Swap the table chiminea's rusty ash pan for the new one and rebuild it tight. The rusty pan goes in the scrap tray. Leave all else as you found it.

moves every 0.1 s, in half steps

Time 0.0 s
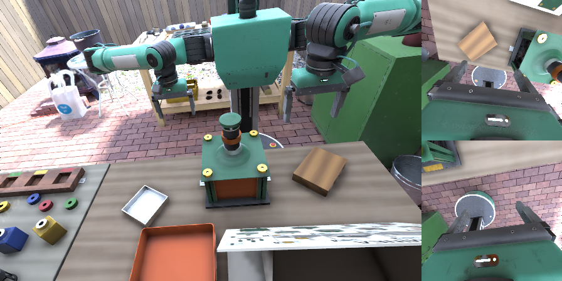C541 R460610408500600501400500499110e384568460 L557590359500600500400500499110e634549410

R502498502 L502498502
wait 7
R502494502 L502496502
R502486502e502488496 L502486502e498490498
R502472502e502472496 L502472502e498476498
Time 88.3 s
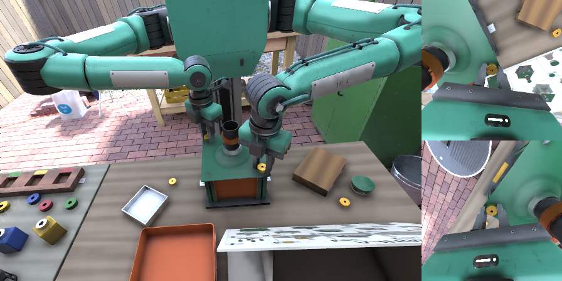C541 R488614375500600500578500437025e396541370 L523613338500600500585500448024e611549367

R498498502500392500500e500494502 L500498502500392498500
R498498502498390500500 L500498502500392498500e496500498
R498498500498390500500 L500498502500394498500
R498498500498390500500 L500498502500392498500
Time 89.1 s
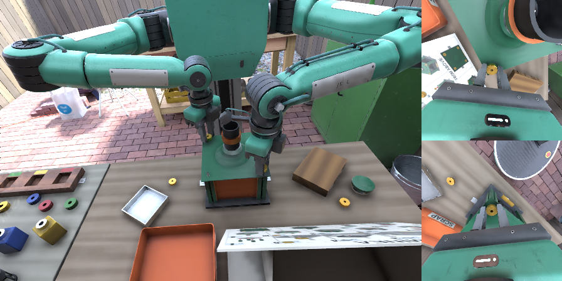C541 R487614375500600500556500583025e397540370 L523613338499600500546500589024e612551367

R500498502498392500500 L500498502500392498500
R500498502498392500500e500496500 L500498502500392498500e496502498
R500498502500392500500 L500498502500392498500
R500498502500392500500 L500498502500390500500
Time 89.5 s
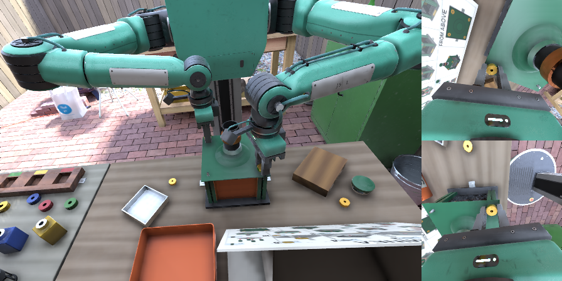C541 R487614375500600500478500597025e397539370 L523613338500600500466500594024e612552367

R500498502498392500500e500496500 L500498502500390500500e496502498
R500498502500392500500 L500498502500392500500
R500498502500392500500 L500498502500392500500
R500498502500390500500e500496500 L500498502500392500500e498502500
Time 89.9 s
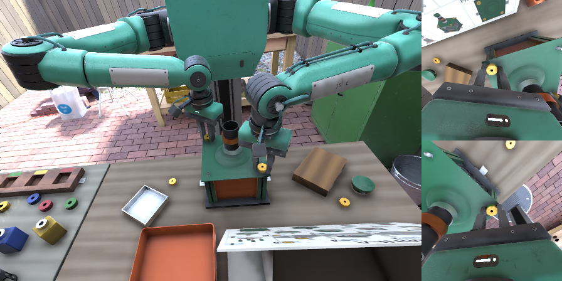C541 R487614375500600500413500550025e397538370 L523613338500600500408500539024e612553367

R500498504500390500500 L500498502500392500500
R500498504500392500500 L500498502500392500500
R500498504500394500500e496498502 L500498502500392500500e494504500
R498498504500392500500 L500498502500392500500
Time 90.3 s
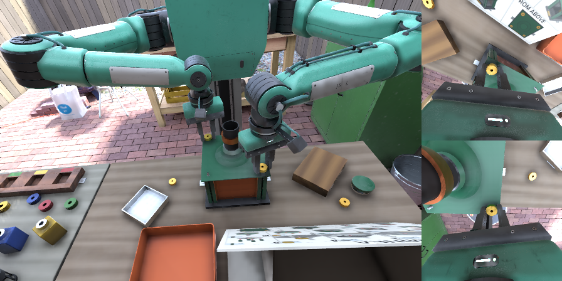C541 R488614375500600500404500471025e397537370 L523613338500600500409499459024e612553367

R498498504500390500500e500496500 L500498502500392500500
R498498504500392500500 L500498502500392500500
R498498504500392500500 L500498502500390498500
R498498504500392500500 L500498502500392498500
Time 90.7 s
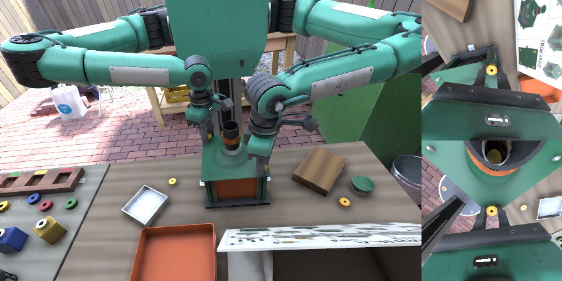C541 R488613375500600500457500410025e398537370 L523612338500600500468500405024e612554367

R498498502500398500500e498496502 L500498502500400500500e500504500
R498498502500438500500 L500498502500438500500
R498498502500478500500
L500498502500496500500
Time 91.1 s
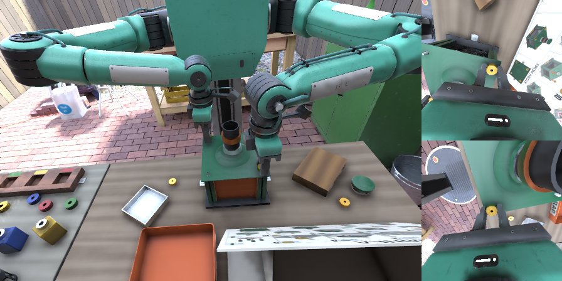C541 R488613375500600500494500400025e398536370 L523612338500600500506500400024e612554367

hold
hold
R498498502500518500510 L500498502500516500510
R498498502500538500508 L500498502500536500509
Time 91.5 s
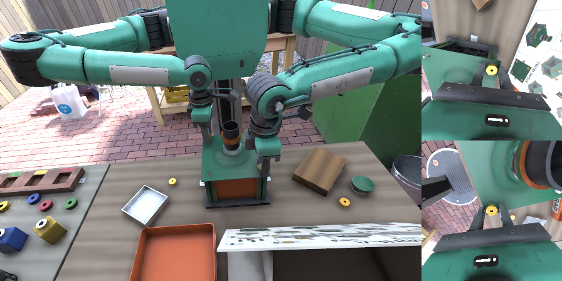C541 R488613375500600500485500401034e398536370 L523612338500600500497500400034e612554367

R498498502500568500500 L500498502500568500500
R500498502500594500500e498502500 L500498502500594500500e496494498
R500498502500606500500 L500498502500604500500
R500498502500608500500 L500496502500608500500
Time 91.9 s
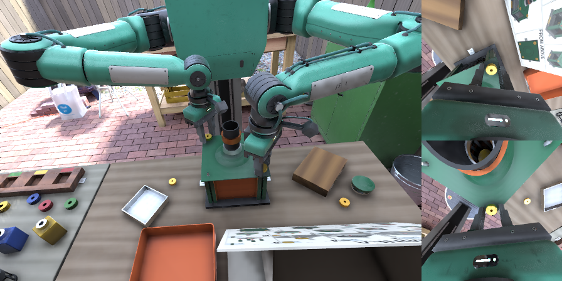C541 R487613375500600500425500434033e397537370 L523612338500600499434500425033e612553367

R500498502500608500500e498502500 L500498502500608500500e500496500
R500500502500608498500 L500500502500608500500
R500500502500608498500 L500498504502610500500
R500498504500608500500e500502500 L500498504502610500500e498496500
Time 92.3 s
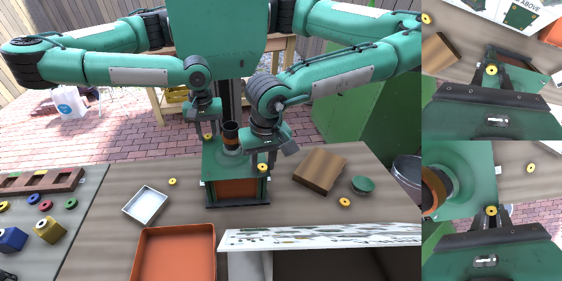C541 R487613375500600500401500510033e397538370 L523612338500600500400500499033e612553367

R500498502500610500500 L500498502500608500500
R502498502500608500500 L502498502500606500500
R500498502500608500500e498502500 L500498502500608500500e500498500
R500498502500608498500 L500498502500610500500
